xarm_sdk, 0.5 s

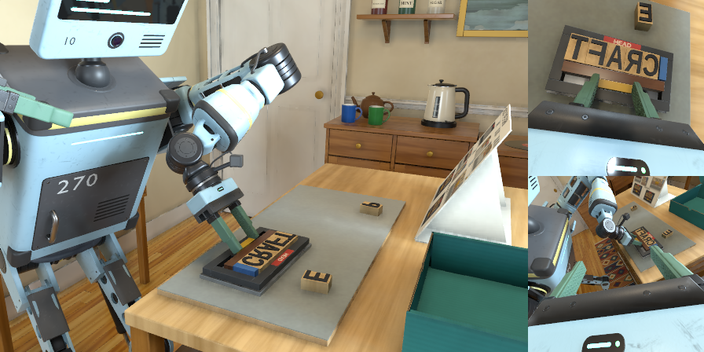R 415 -236 330, -1 91 -41, 100 -3 -9, 110. L 498 81 49, 65 15 -75, 22 -98 0, 55. Base. Camera 1055 -506 426, -62 72 -29, 76 66 1
right.set_servo_cartesian([414.9, -235.8, 330.1, -168.1, -65.4, 77.4])
right.set_gripper_position(850)
left.set_servo_cartesian([498.3, 81.1, 49.3, -179.8, -41.5, 12.4])
left.set_gripper_position(423)
base.move(0.0, 0.0, 0.0)

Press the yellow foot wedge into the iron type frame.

right.set_servo_cartesian([414.8, -236.1, 329.8, -168.1, -65.4, 77.4])
left.set_servo_cartesian([498.4, 79.9, 50.6, -179.6, -41.2, 11.8])
left.set_gripper_position(539)
base.move(-0.2, 0.1, 0.0)
